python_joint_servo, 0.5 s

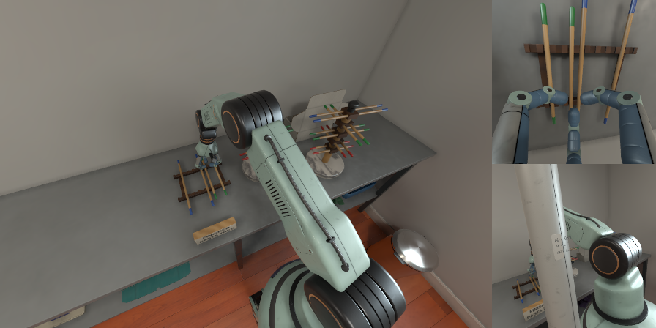R joints -9 54 70 12 52 -61, 612 147 102, -3 18 -98, 46 87 14, 21, tips 0 -19 133, 16 10 132, -16 9 133. Torso joints 319. Base. Head -22 50. Camera 39 181 766, 59 -24 -77, -38 -93 0
arm.servo_j([-0.163, 0.945, 1.219, 0.212, 0.914, -1.060])
arm.gripper.move(0.021)
arm.move_thumb(0.000, -0.019, 0.133)
arm.move_index(0.016, 0.010, 0.132)
arm.move_middle(-0.016, 0.009, 0.133)
torso.move(0.319)
base.move(0.000, 0.000, 0.000)
head.move(-0.386, 0.878)

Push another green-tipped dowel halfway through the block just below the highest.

arm.servo_j([-0.161, 0.998, 1.254, 0.262, 0.804, -1.475])
arm.gripper.move(0.022)
arm.move_thumb(0.000, -0.019, 0.132)
arm.move_index(0.016, 0.009, 0.132)
arm.move_middle(-0.016, 0.010, 0.133)
